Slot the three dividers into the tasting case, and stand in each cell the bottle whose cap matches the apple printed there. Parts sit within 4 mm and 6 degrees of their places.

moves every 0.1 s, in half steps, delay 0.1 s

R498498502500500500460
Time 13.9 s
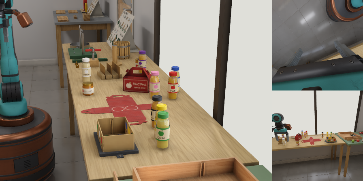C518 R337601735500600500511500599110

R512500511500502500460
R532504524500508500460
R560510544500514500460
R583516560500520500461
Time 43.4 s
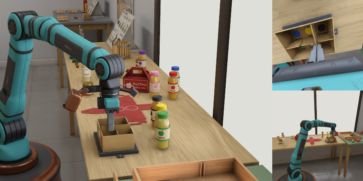C518 R478649585500600500521500402002

R500510502
hold
hold
R498498502500500500528
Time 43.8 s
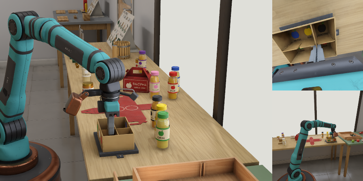C518 R478652585500600500521500402002

hold
hold
hold
hold
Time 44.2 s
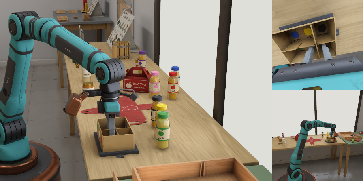C518 R478652585500600500521500402030

hold
R500472502
R499444506500498500500
R497410522500492498500
R494394542500484498500
R493398574500478500500
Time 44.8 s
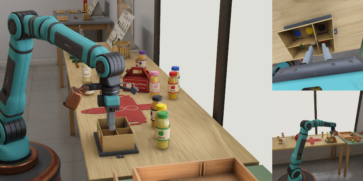C518 R478644586500600500522500402030

R493416601500474500500
R493438619500474500500
R489452627500474500500
R488466631500474500500
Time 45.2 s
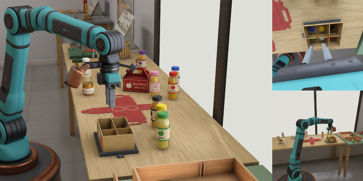C518 R477629601500600500536500407030

R489474635500472500500
R489480637500472500500
R489484637502472500500
R489490637502472500500
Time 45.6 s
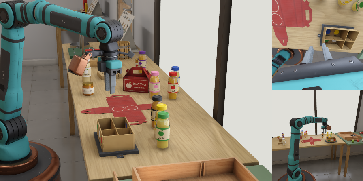C518 R476624625500600499552499414030

R489494635502474500500
R489496637500474498500
R489496637500474498500
R489498637500472500500
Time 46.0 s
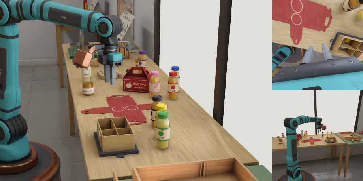C518 R474623649500600499565500424030

R489500635502472500500
R491502636502472500500
R489500637502472498500
R489502637502472500500
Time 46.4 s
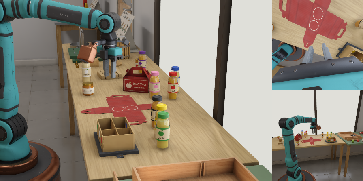C518 R472623676500600499579500438030

R489500637502474500500
R491502636502474500500
R491500636502474498500
R489502635502472498500
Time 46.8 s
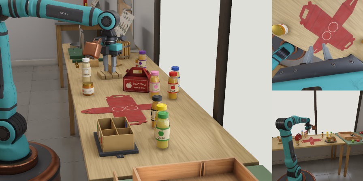C518 R471624698500600499587500451030

R489502637502472500500
R491500637500472500500
R491500637500474500500
R491502636502474498500
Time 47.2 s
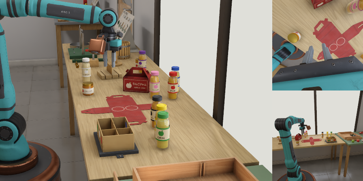C518 R469624722500600499594500466030

R491502636502472498500
R491502636502472500500
R491502636502472500500
R491502636502474500500
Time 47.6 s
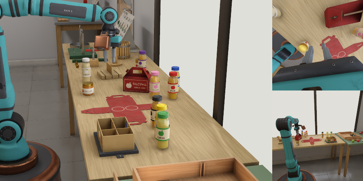C518 R467625749500600499599500485030

R491500636502474498500
R491502637502474500500
R491504637502472500500
R491508636502472500500
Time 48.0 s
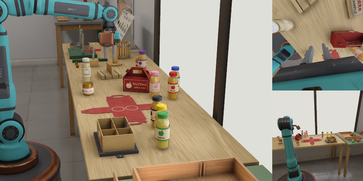C518 R466626774500600499600500501030

R492512634502472500500
R492522634502472500500
R491530629502474500500
R492544617502476500500
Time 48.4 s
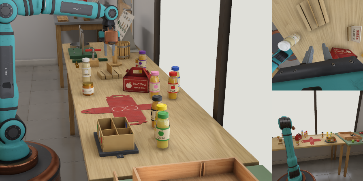C518 R464628795500600499599500517030

R494554597502478500500
R495556565502482498500
R498546534
R498526510502496498500
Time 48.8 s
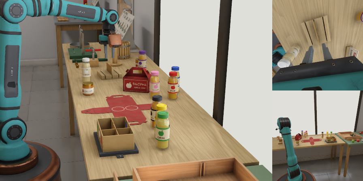C518 R463638814500600499595500532030

R500510502
hold
hold
hold
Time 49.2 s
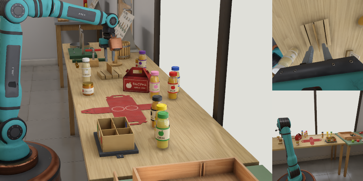C518 R463641815501600500595500533030

hold
hold
R499498496
hold
R499498496
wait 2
